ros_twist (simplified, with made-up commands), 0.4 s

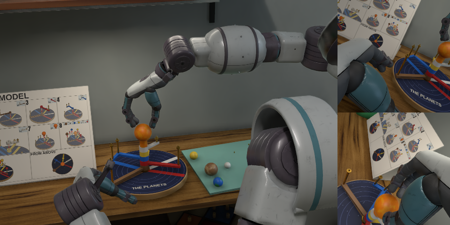R 619 417 200, 1 -1 -100, 51 86 0, 40, tips 22 28 153, 34 88 154, 10 88 154. L 415 534 104, 48 -63 -62, -82 -57 -6, 119, tips 21 14 152, 30 -130 154, 6 -130 154. Base. Camera -573 572 757, 90 -18 -40, -20 -98 -2

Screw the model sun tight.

right_twist: {linear: {x: 0.002, y: 0.001, z: -0.003}, angular: {x: 0.00, y: 0.00, z: 1.36}}
right_gripper: {position: 0.040}
right_thumb: {thumb_x: 0.000, thumb_y: 0.000, thumb_z: 0.000}
right_index: {index_x: 0.000, index_y: 0.000, index_z: 0.000}
right_middle: {middle_x: 0.000, middle_y: 0.000, middle_z: 0.000}
left_twist: {linear: {x: 0.000, y: 0.000, z: 0.000}, angular: {x: 0.00, y: 0.00, z: 0.00}}
left_gripper: {position: 0.119}
left_thumb: {thumb_x: 0.000, thumb_y: 0.000, thumb_z: 0.000}
left_index: {index_x: 0.000, index_y: 0.000, index_z: 0.000}
left_middle: {middle_x: 0.000, middle_y: 0.000, middle_z: 0.000}
cmd_vel: {linear: {x: 0.000, y: 0.000}, angular: {z: 0.000}}
